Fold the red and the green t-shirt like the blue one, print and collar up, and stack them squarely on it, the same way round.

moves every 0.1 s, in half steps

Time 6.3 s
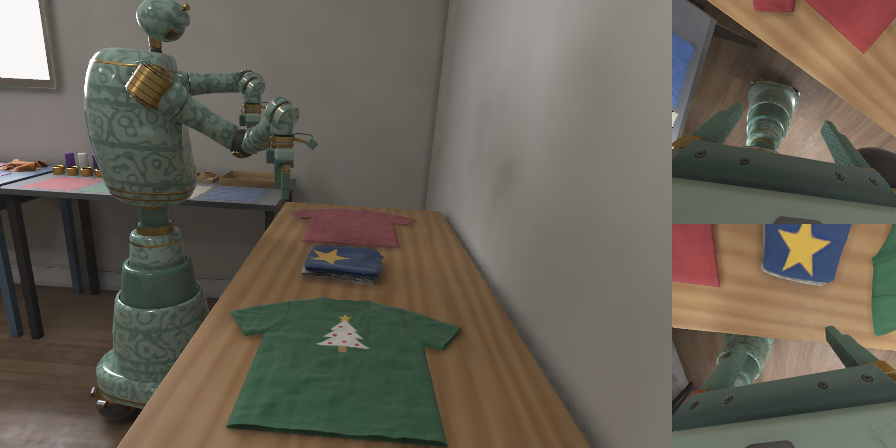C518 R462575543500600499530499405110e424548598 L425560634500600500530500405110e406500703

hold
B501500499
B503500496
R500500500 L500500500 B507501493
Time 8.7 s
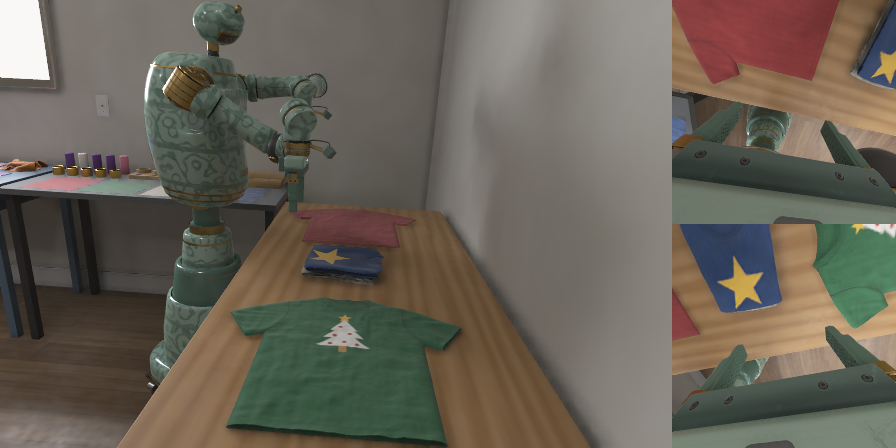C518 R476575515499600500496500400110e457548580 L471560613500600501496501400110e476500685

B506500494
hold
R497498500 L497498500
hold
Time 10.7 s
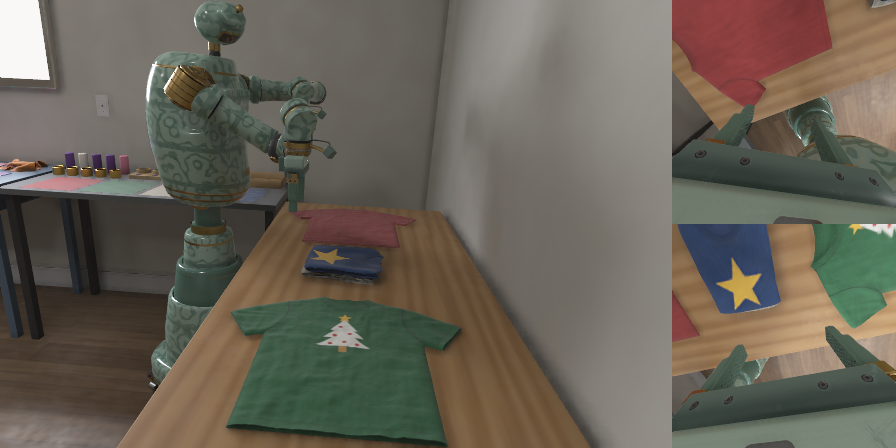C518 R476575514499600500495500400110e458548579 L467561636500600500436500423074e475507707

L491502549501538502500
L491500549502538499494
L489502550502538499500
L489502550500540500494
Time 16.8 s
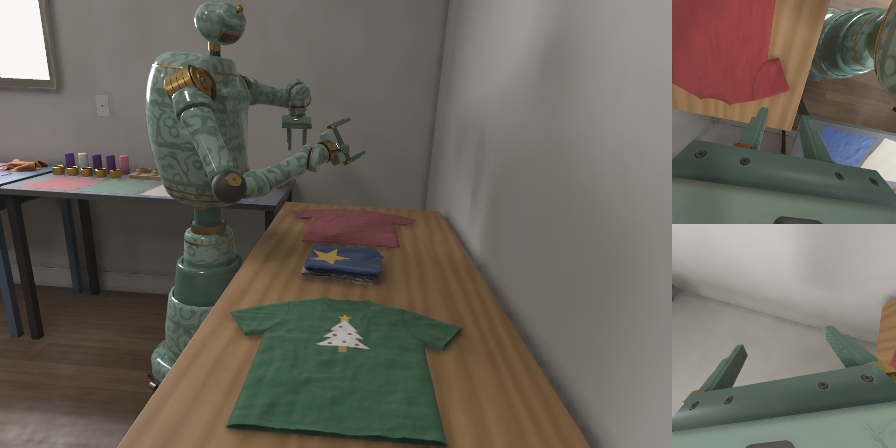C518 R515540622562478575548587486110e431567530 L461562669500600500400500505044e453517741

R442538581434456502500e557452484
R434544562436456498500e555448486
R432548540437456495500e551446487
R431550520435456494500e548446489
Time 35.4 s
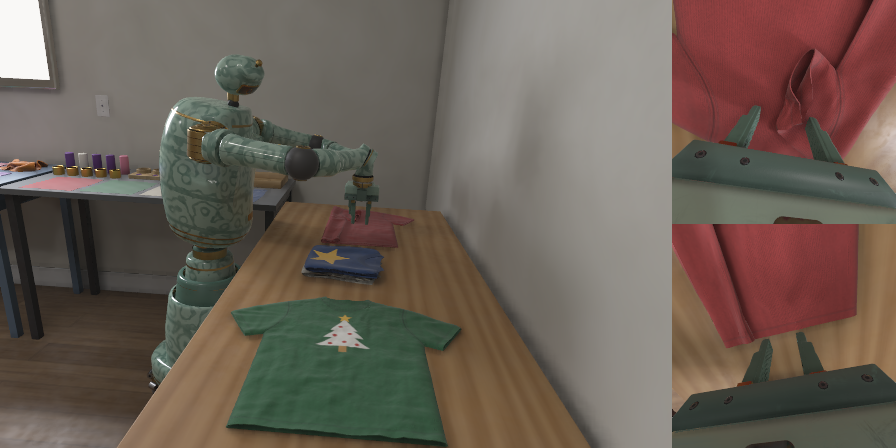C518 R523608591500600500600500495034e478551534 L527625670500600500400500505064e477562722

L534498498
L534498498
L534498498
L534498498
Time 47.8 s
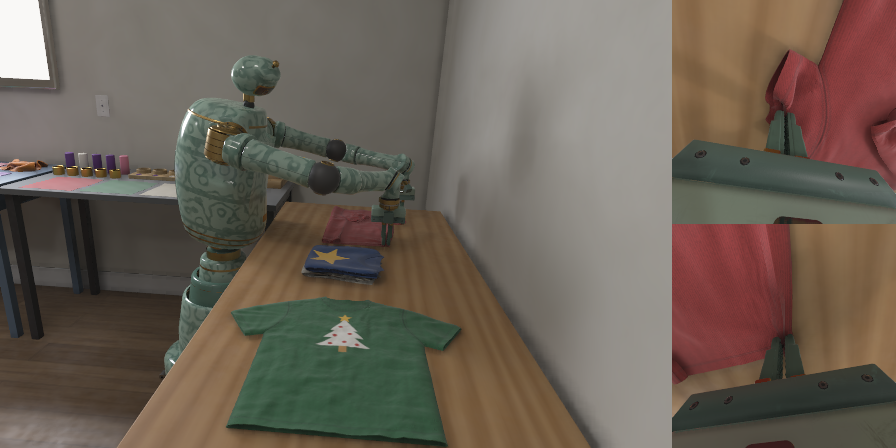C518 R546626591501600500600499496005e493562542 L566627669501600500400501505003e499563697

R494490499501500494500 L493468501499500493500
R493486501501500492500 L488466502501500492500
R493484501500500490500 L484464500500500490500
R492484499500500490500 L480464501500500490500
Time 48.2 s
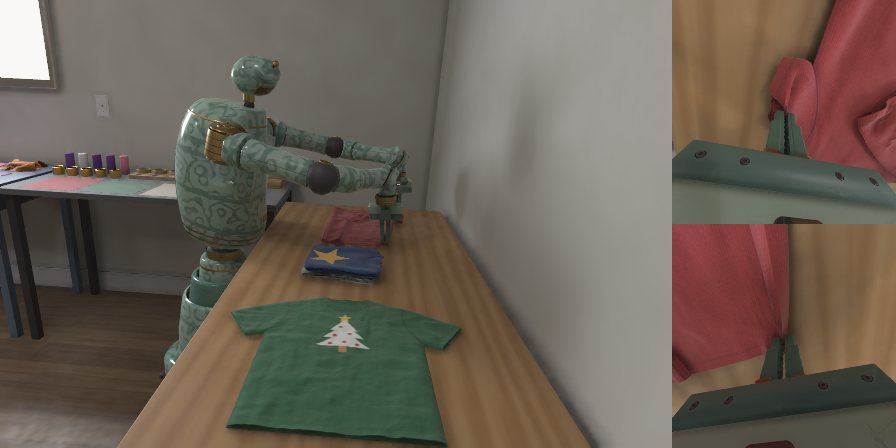C518 R545623591508600500600492495005e492560539 L564619669508600500400508505003e497561706

R489484499498500488500 L474462503500500490500e487480550
R486482499498500488500 L470462504498500488500
R483482501500500487500 L463464502498500488500
R481484502500500487500 L458466503500500487500
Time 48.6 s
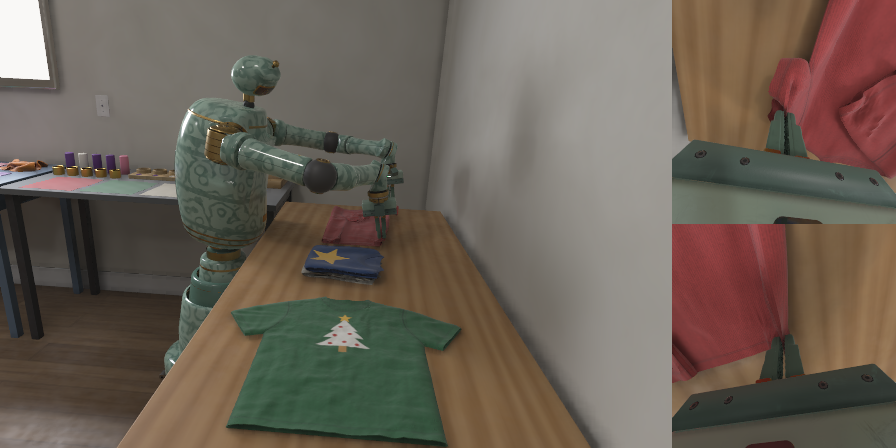C518 R542619591517598499598483496005e490559534 L557612670518598499402518505003e493558717

R478484502499500486500 L453470502500500487500
R476486502499500486500 L449474503499500486500
R474488500500500484500 L444478504499500486500
R474490500500500484500 L443484503500500484500
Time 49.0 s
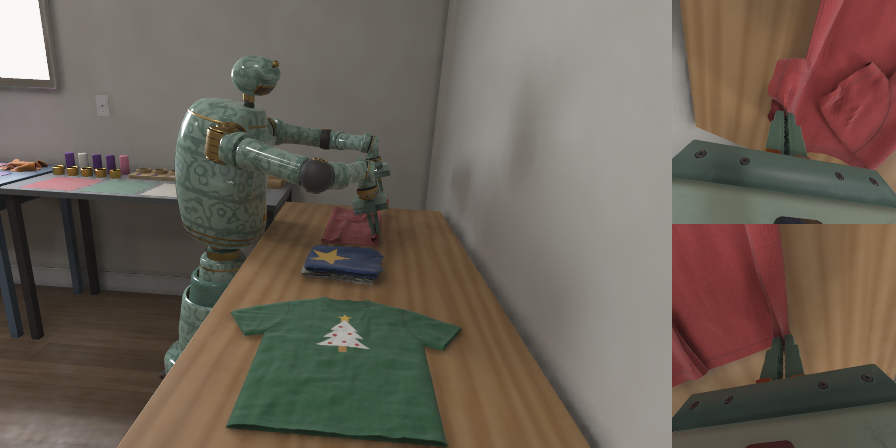C518 R537616591529596499596471495005e488557528 L546606671529596499404529505003e487556728

R474492500500500484500 L443492503500500484500
R473496502499500483500 L444498504499500483500
R474500500497500484500 L447502505499500483500
R477500501497500484500 L449508503499500483500
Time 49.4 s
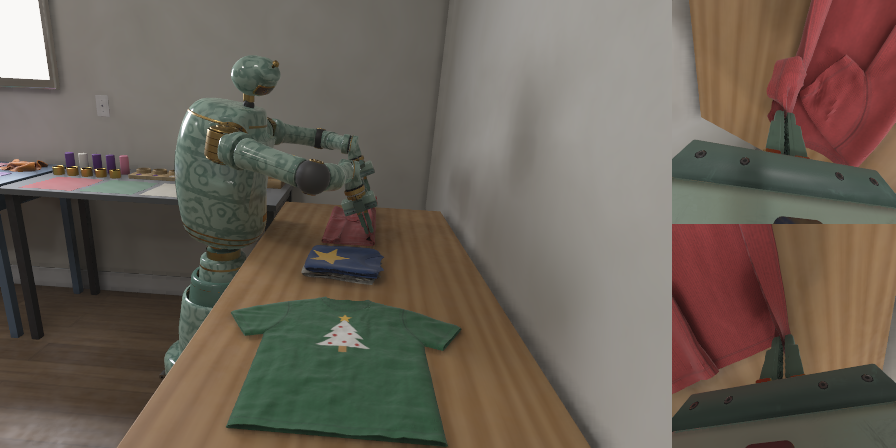C518 R531616591541591498591459496005e486558525 L534606671542591498409542505003e480556737

R480502501499500483500 L453514502499500483500
R480506501499500483500 L457518501500500484500
R482508500499500483500 L464522501500500484500
R484508500497500484500 L470526501499498483500
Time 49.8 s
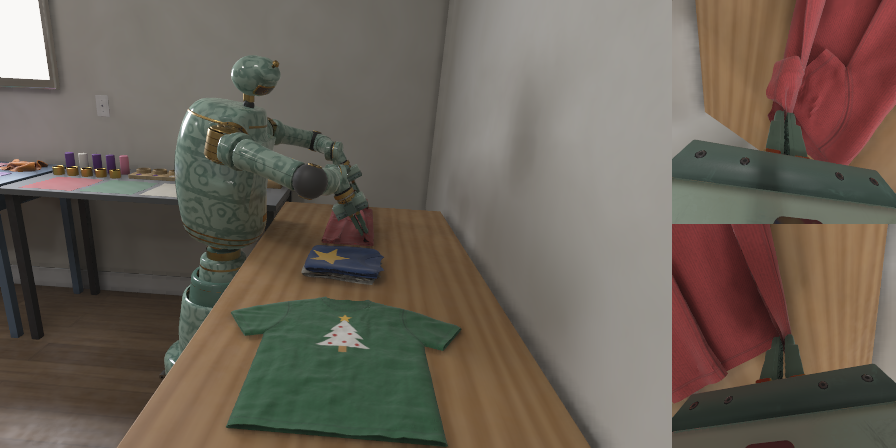C518 R528617591553585497585447496005e484560523 L525610671553585498415553504003e474560741

R487510500499500486500 L473528502497498484500
R491510502500500484500 L478528502499500486500
R493512501499500486500e497512500 L484528500500500487500
R494512499499500486500e498510501 L489530499500500487500
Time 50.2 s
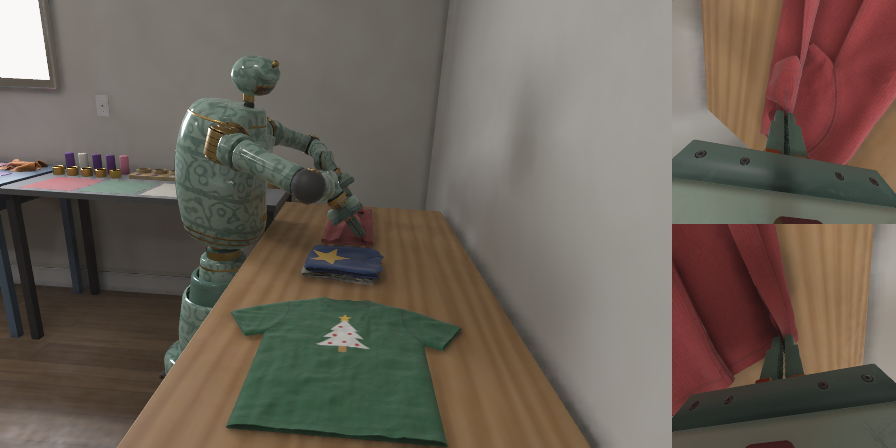C518 R526619592562579497578438496005e484564523 L521616671562579497421562504003e470565743

R496510501500500487500 L494528499499500486500
R497510500500500490500 L496524501500500487500
R497506500499500493500 L498514501
hold
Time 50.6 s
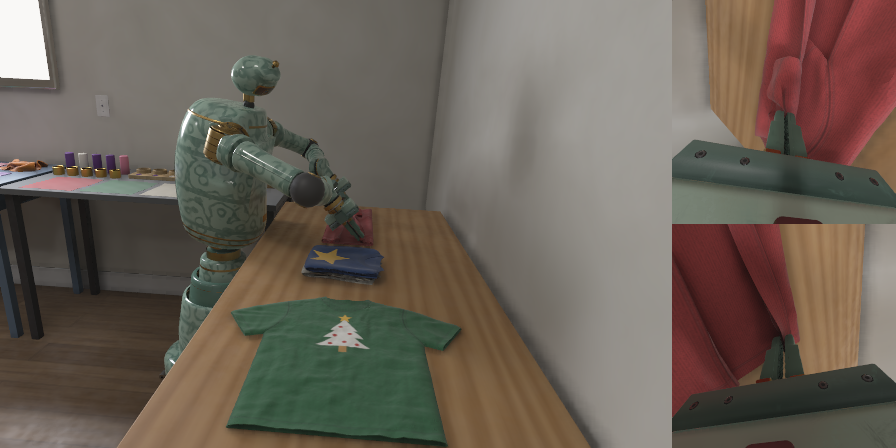C518 R525621592567574497574433496005e483566523 L520621672567574497426567504003e467569743

hold
R500498500 L497498500
hold
hold
L500500500
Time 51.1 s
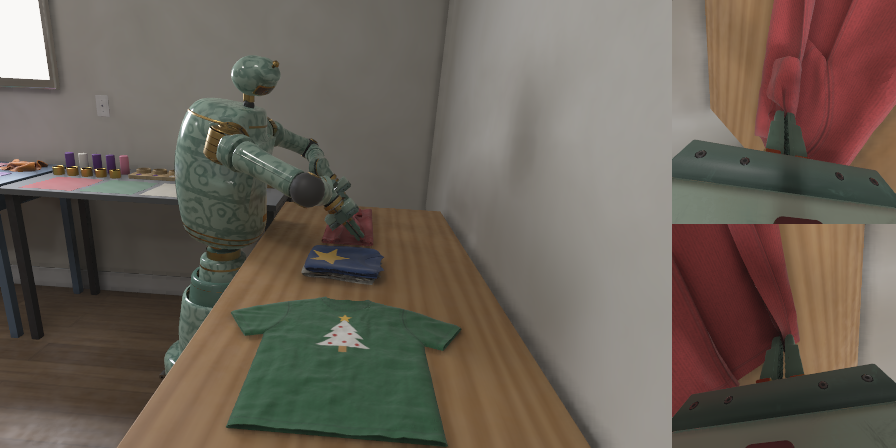C518 R525621592567574497574433496005e483566523 L520621672567574497426567504003e467569743

R497498500500500503507 L500498500499500506514
R497498500499500506500 L497494500501500520500
R496496501501500507512 L497490500501500530519
R494496499502500509500 L497490500503500532500
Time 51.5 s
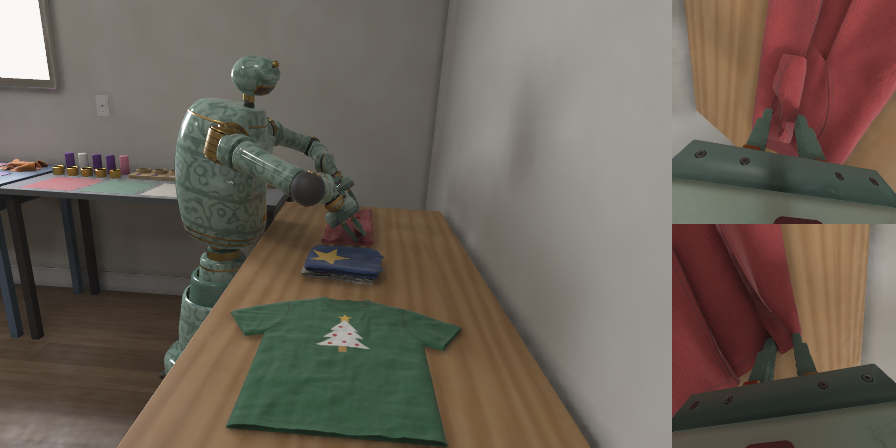C518 R525621592564577497577436496024e483565523 L520619672554584498416554504032e470566743

R492496499502500512500 L497492500501500533514
R487498500500500516500 L500492500502500534500
R483500501500500518500 L502494499502500537513
R483502501501500517500 L502494496502502537500
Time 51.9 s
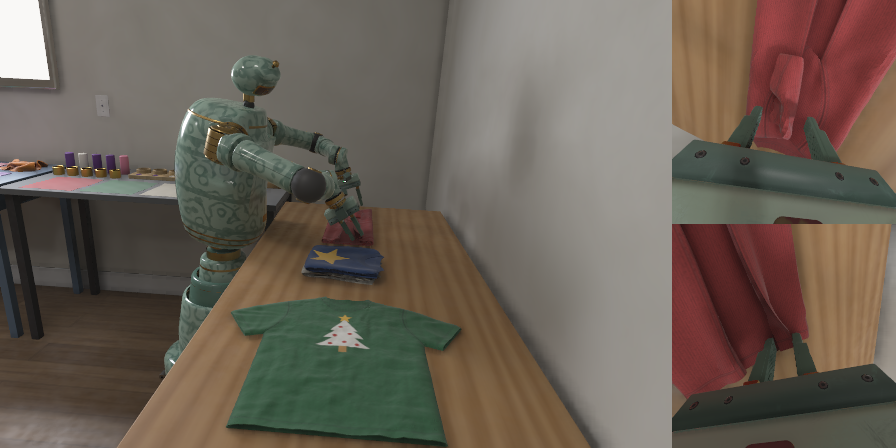C518 R522621592554584497584446496024e484563522 L520618672530595499405530504059e475562740

R483502501501500517500 L502494496502500537513
R482500500501500520500 L502494499502500537500
R482500500501500520500 L502500499501500536500
R483500501501500517500 L502512496501500530500
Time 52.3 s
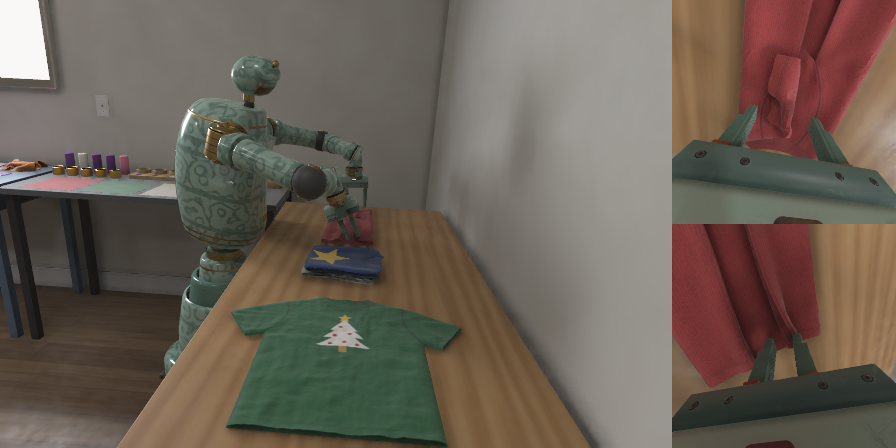C518 R518621592542591498591458496024e484561522 L521618671504600500400504505072e481558734

R483500501501500517500 L502520496502500527500
R481500502501500520500 L502522499502500527500
R481502502501500520500 L493518498501500520500
R483502501501500517500 L476508499500500510500
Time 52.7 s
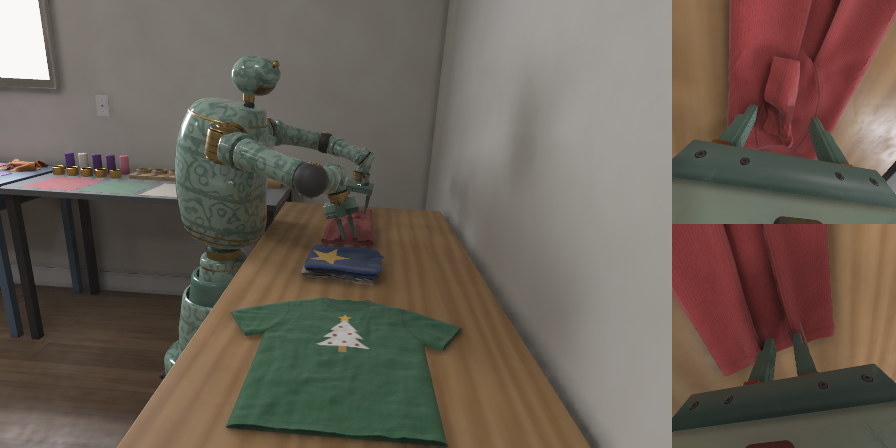C518 R514622592528596499596471496024e485559523 L520623670486599501401486505072e486560729

R482500500501500517500 L463502502
R480500501501502517500 L461500503
R481496502501500517500 L460500502
R485488504501500514500 L460500502
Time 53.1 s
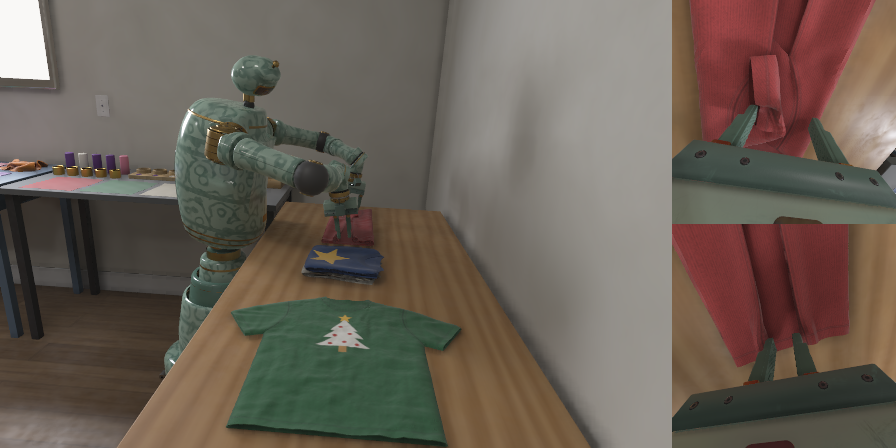C518 R511621592516599499599484495024e485558523 L512623671486599501401486505072e483559732

R485482504500500513503 L460500502
R484482506500500513500 L460500502
R485484504500500510500 L462500500
R485484504500500510500 L463500502
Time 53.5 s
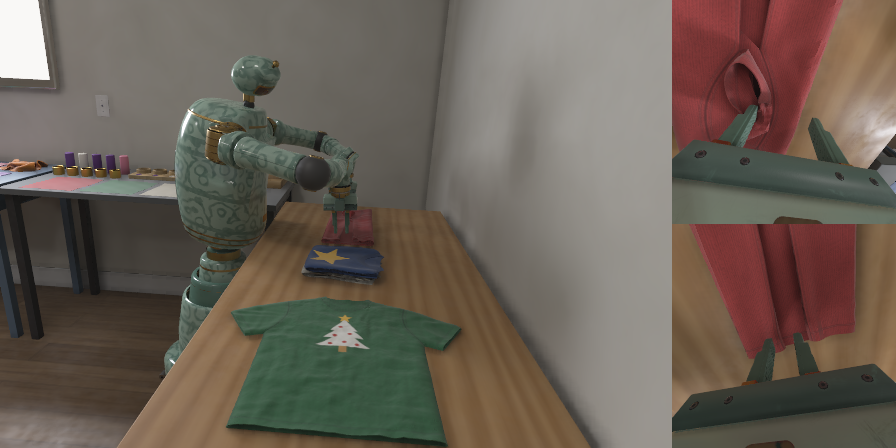C518 R508618593508600500600492495027e486555524 L503623671486599501401486505072e480559736

R484482506500500513500 L460500502
R487482506500500513500 L460500502
R488480507501500507503 L463500502
R486480509501500504500 L462500500
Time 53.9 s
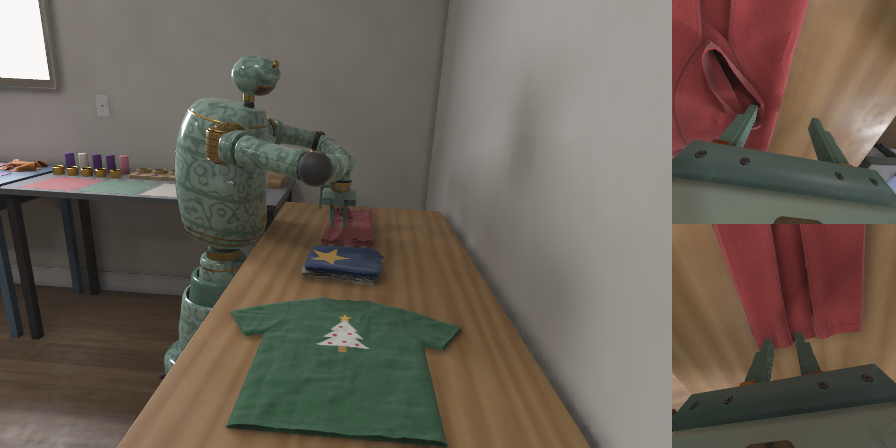C518 R505614595500600500600500495030e487552525 L495623671486599500401486505072e477559738

R488478510 L467486501500500497494
R489476512 L478464502499500493500
R489476512 L486450501500500490492
R487476513 L486446501501500489500
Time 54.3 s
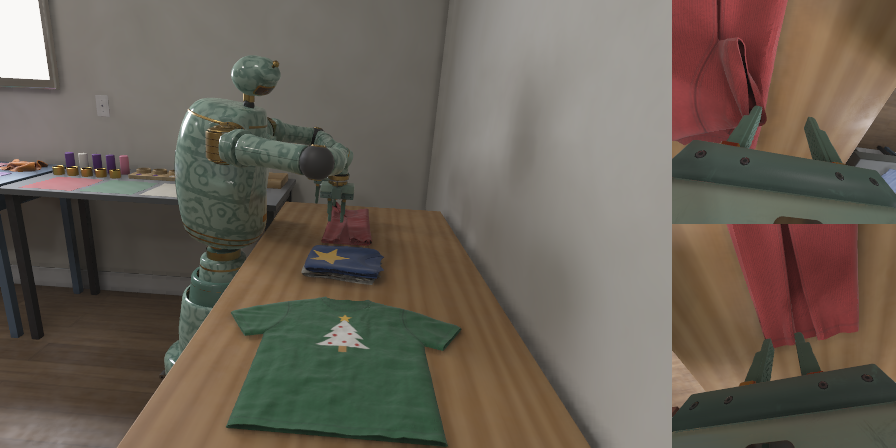C518 R502609597500600500600500496030e488548526 L491615672492600500400492505061e475556741

R487476513500500500503 L487446500500500487494
R489476512 L488446502500500487500
R492482509 L491458502501500492500
R495492504
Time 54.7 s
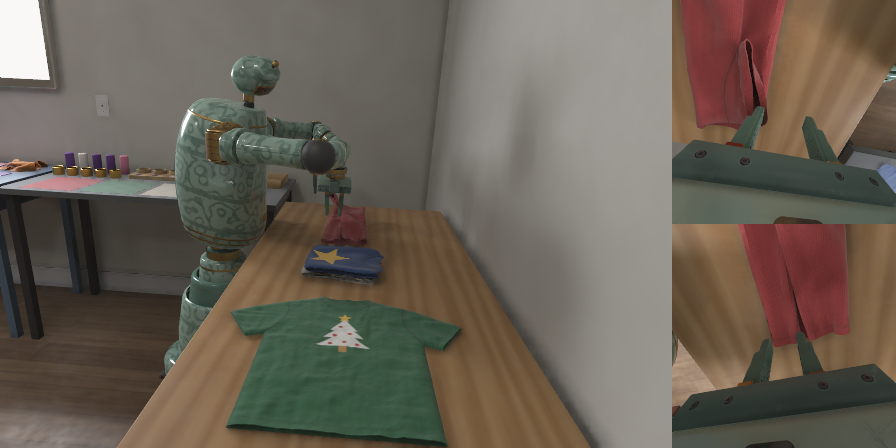C518 R500605600500600500600500495033e489545528 L489605672501600500400501504055e474549743

L499496498
hold
hold
hold
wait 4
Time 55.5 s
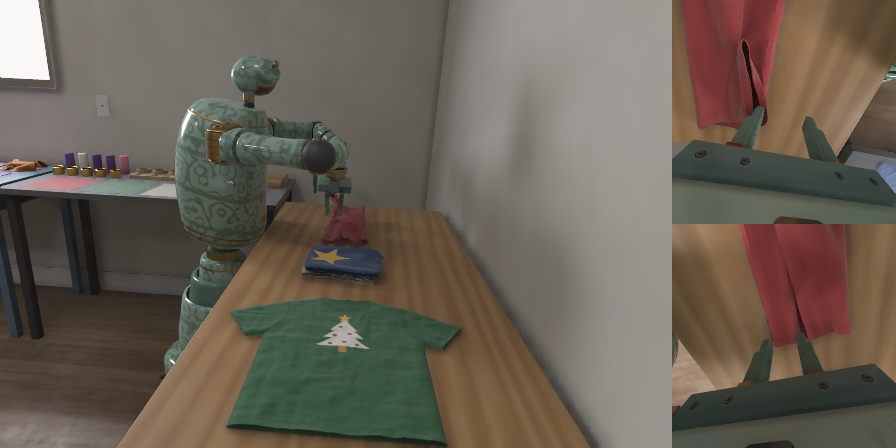C518 R500605599500600500600500496033e489545528 L489605672500600500400500505055e474549743

L503500500
L507500499500500500489
L510502500
L510502500500500500482
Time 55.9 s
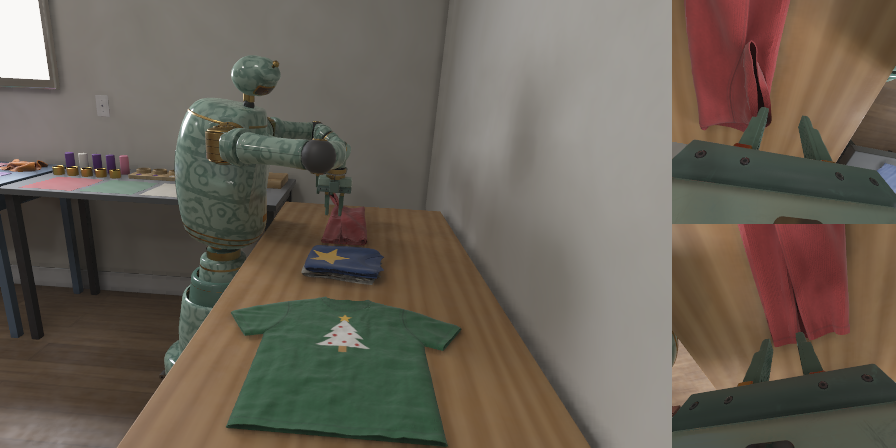C518 R500605599500600500600500496033e489545528 L491605672500600500400500505033e475549742

L510500500
L510500500499500498489
L510502500
L510502500500500500489
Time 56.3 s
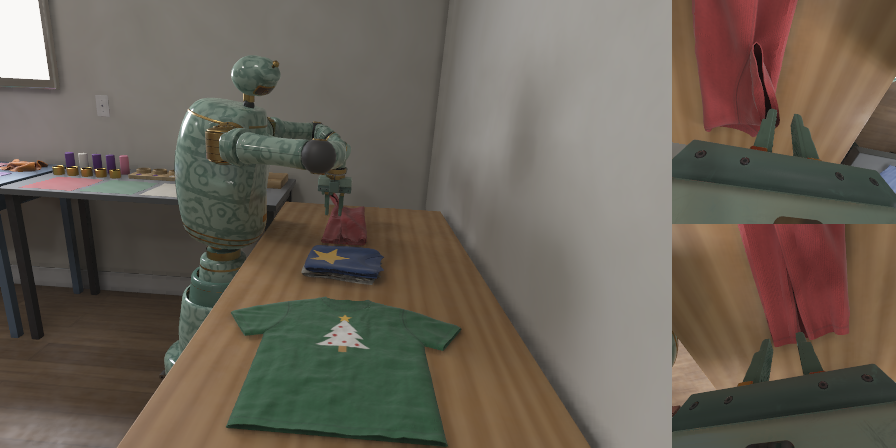C518 R500605599500600500600500496033e489545528 L493606671500600500400500505011e475550742

L510500500
L510500500
hold
hold
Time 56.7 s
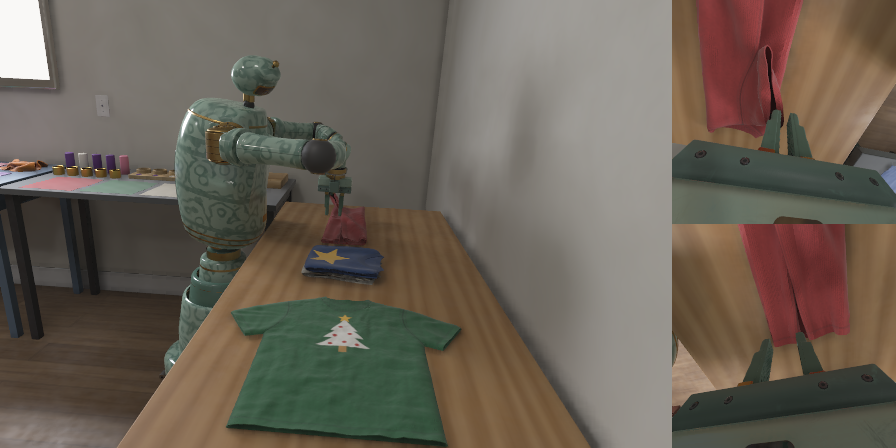C518 R500605599500600500600500496033e489545528 L495606671500600500400500505011e476550741

L499500498500500500489
hold
hold
hold
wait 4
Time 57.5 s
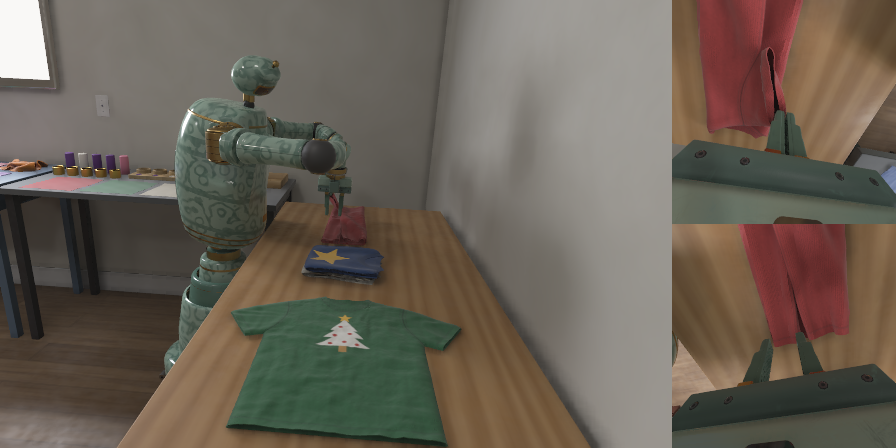C518 R500605599500600500600500496033e489545528 L495606671500600500400500505002e476550741

L514472501500500497500
L531448500499500496500
L540442498499500496500
L544446497501500494500
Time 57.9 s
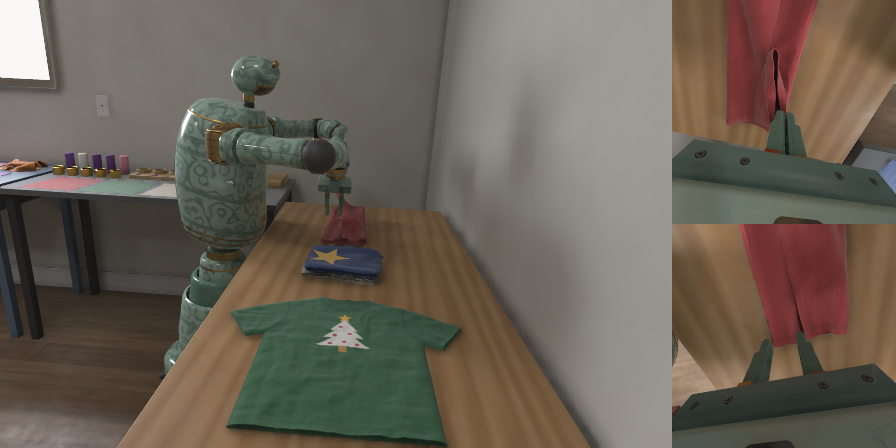C518 R500605599500600500600500496033e489545528 L502596671503600500400503504002e477545741

L550452498501500494500
L554456497501500494500
L560460497501500494500
L563466498501500494500
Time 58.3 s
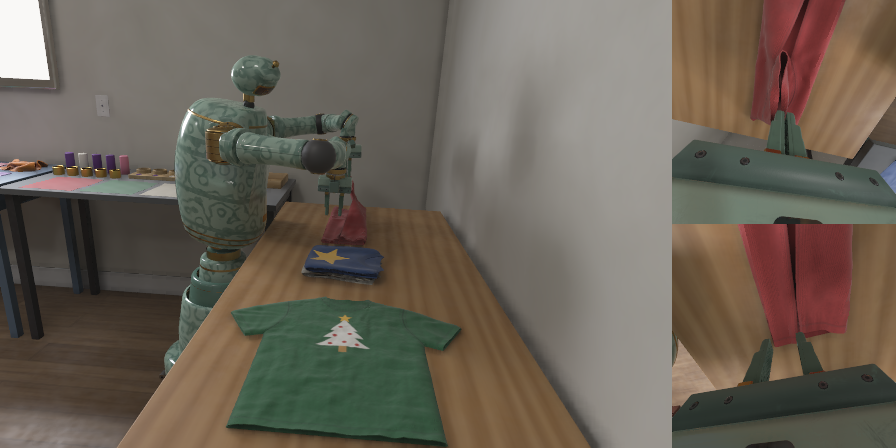C518 R500605599500600500600500496033e489545528 L514587671506600500400506505002e480540737

L566472498499500493500
L567478497
L568486498498500494500
L570492497499500493500
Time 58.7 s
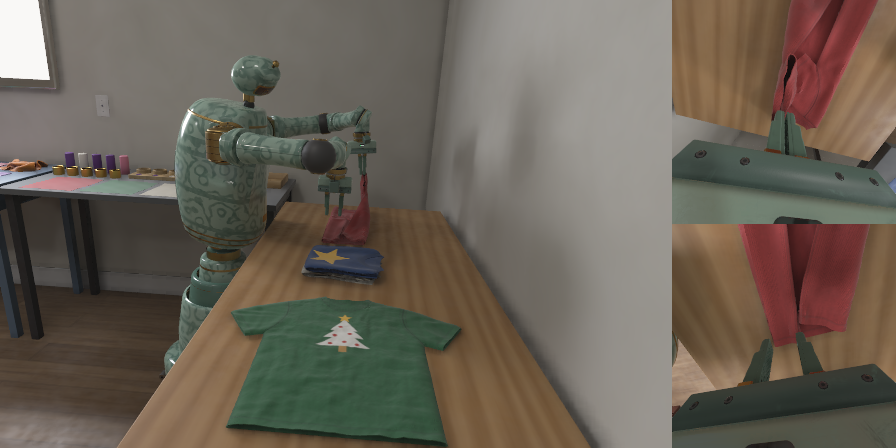C518 R500605599500600500600500496033e489545528 L529583670509600499401509504002e485539732

L571498496501500494500
L574504496501500494500
L573512497499500493500
L570518497499500493500
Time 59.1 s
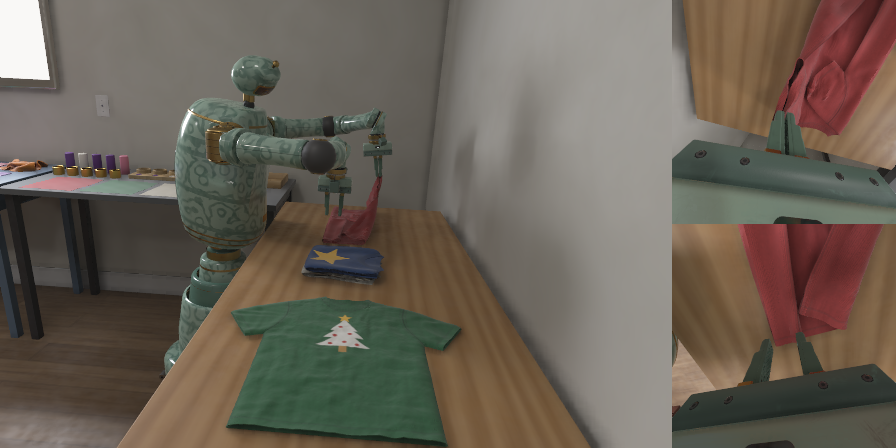C518 R500605599500600500600500496033e489545528 L545585670512599499401512505002e490542725

L568524498499500493500
L567530497499500493500
L564538496499500493500
L561544496499500493500
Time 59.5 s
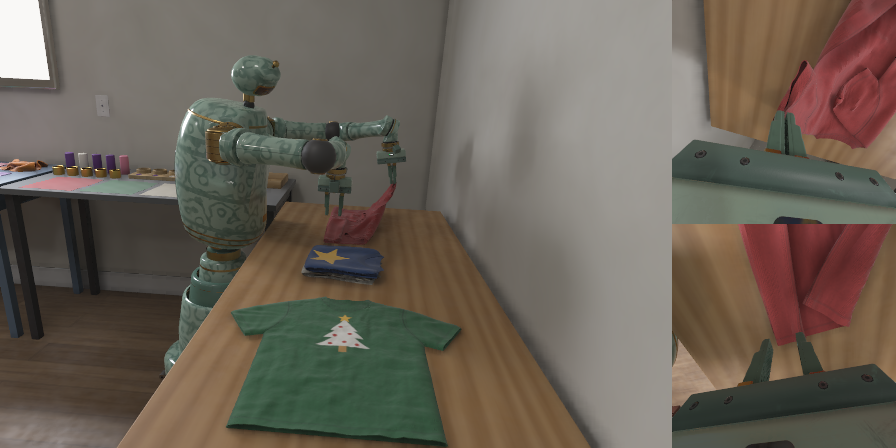C518 R500605599500600500600500496033e489545528 L560592669515599499401515505002e495547716

L557550497499500493500
L553554498501500492500
L547558498501500492500
L540558498499498493500
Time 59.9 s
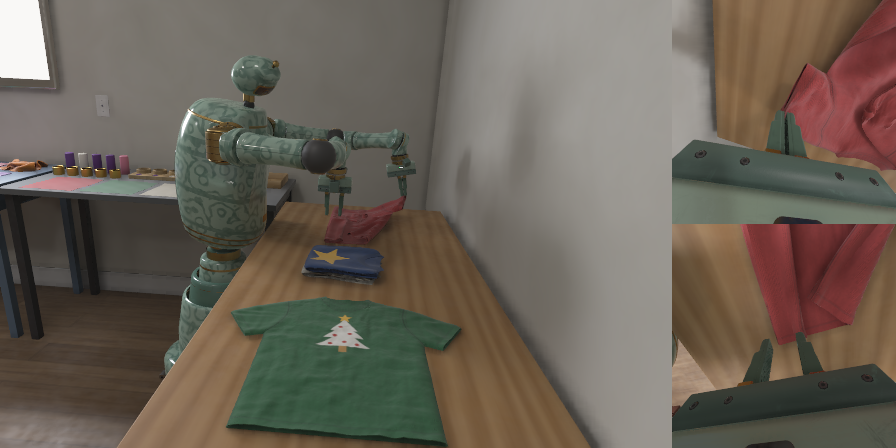C518 R500605599500600500600500496033e489545528 L570604669519598499402519505002e498554708

L523538499
L507514499500500497500
R497498500
hold
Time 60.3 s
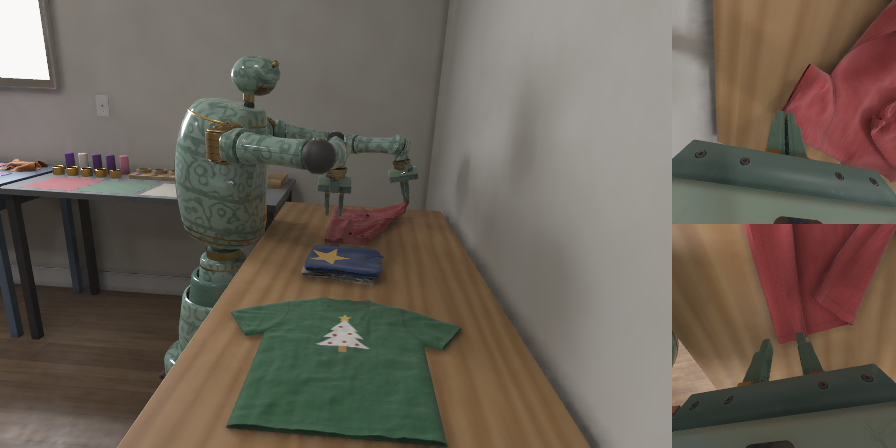C518 R500605599500600500600500496033e489545528 L572608669521598499402521505002e498556705

hold
hold
hold
R509506505
R523516509
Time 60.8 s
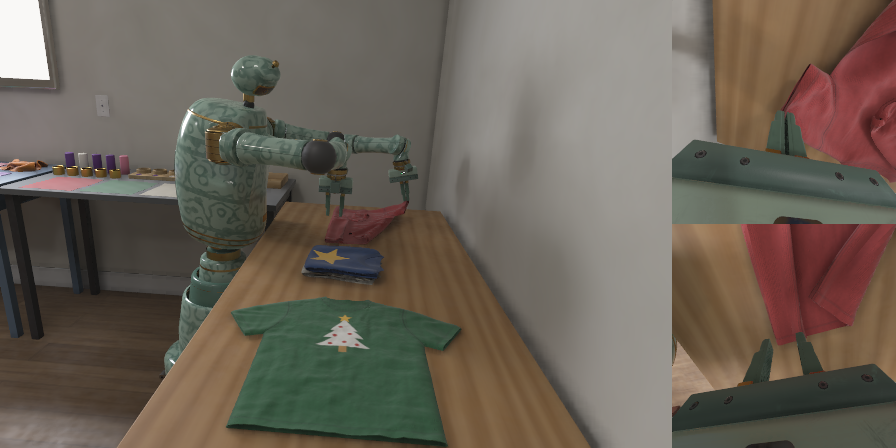C518 R502606600500600500600500496033e489545529 L572608669521598499402521505002e498556706

R533522515
R537526516
R540528517
R542530517
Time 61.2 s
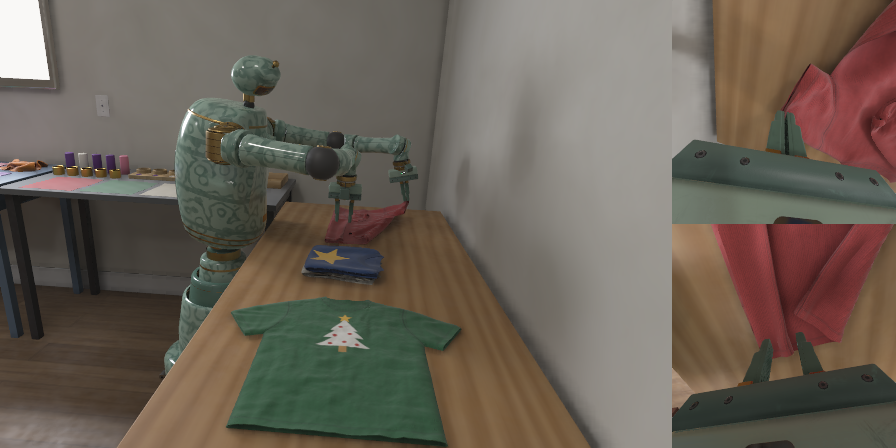C518 R510612604499600500600501495033e491550534 L572608669521598499402521505002e498556706

R542528517
R538526515
R534522513500500497500
R526518510
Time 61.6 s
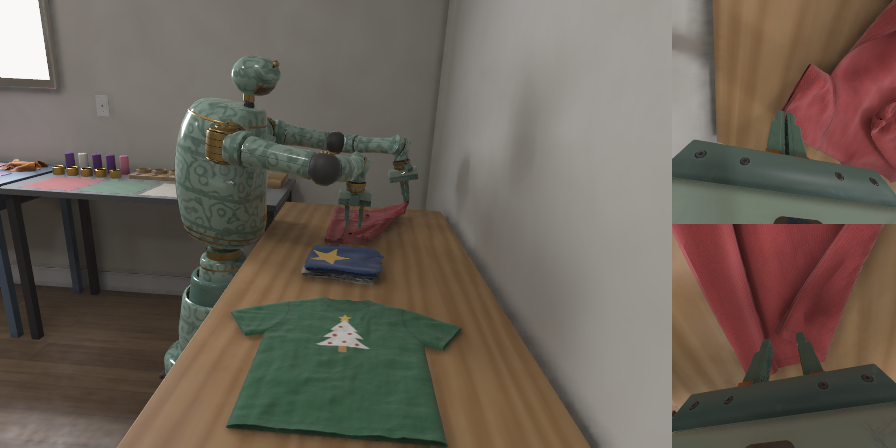C518 R519618607500600500600500495033e493554539 L572608669521598499402521505002e498556706

R514510507
hold
hold
hold
